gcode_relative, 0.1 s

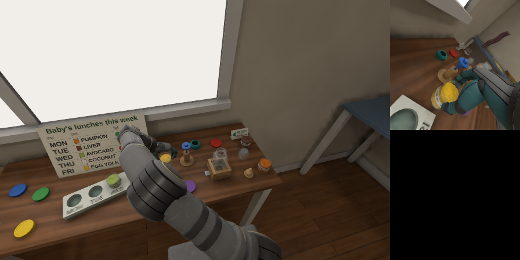R 499 153 96, 0 0 -100, 14 -99 0, 44, tips 12 10 104, 20 67 105, 6 67 105. Base. Camera 20 140 698, 71 -17 -69, -24 -97 0

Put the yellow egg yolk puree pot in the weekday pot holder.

G91 G1 X0.3 Y9.5 Z4.2 A0.0 B0.0 C3.8 S29.8
M100 (thumb) 0.3 1.0 -0.1
